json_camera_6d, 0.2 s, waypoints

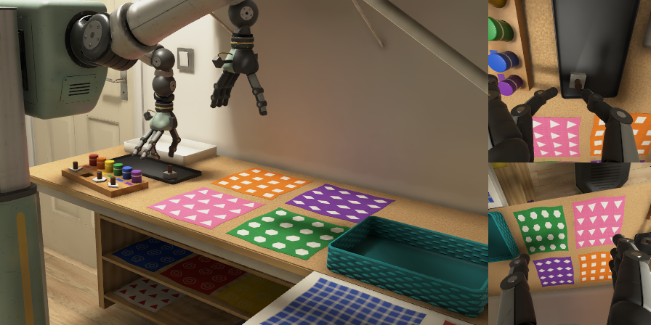R -10 -150 1447, -3 96 28, -77 -20 61, 126, tips 0 -75 145, 23 74 147, 0 74 147, -23 74 147. L -268 -29 1860, -4 96 28, 70 -17 69, 37, tips 0 28 145, 23 -103 129, 0 -27 147, -23 -103 129. Base. Camera 1373, 3 -96 -28
{"right": {"position": [-0.010, -0.150, 1.447], "rotation": [-0.640, 0.195, -0.743, -0.767, -0.205, 0.608], "gripper": 0.126, "thumb": [0.000, -0.075, 0.145], "index": [0.023, 0.074, 0.147], "middle": [0.000, 0.074, 0.147], "ring": [-0.023, 0.074, 0.147]}, "left": {"position": [-0.268, -0.029, 1.860], "rotation": [-0.713, -0.219, 0.666, 0.700, -0.173, 0.693], "gripper": 0.037, "thumb": [0.000, 0.028, 0.145], "index": [0.023, -0.103, 0.129], "middle": [0.000, -0.027, 0.147], "ring": [-0.023, -0.103, 0.129]}, "base": [0.000, 0.000, 0.000]}

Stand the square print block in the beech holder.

{"right": {"position": [-0.009, -0.150, 1.447], "rotation": [-0.640, 0.195, -0.743, -0.767, -0.204, 0.608], "gripper": 0.126, "thumb": [0.000, -0.075, 0.145], "index": [0.023, 0.074, 0.147], "middle": [0.000, 0.074, 0.147], "ring": [-0.023, 0.074, 0.147]}, "left": {"position": [-0.251, -0.011, 1.873], "rotation": [-0.707, -0.220, 0.672, 0.707, -0.182, 0.684], "gripper": 0.037, "thumb": [0.000, 0.028, 0.145], "index": [0.023, -0.103, 0.129], "middle": [0.000, -0.027, 0.147], "ring": [-0.023, -0.103, 0.130]}, "base": [0.000, 0.000, 0.000]}
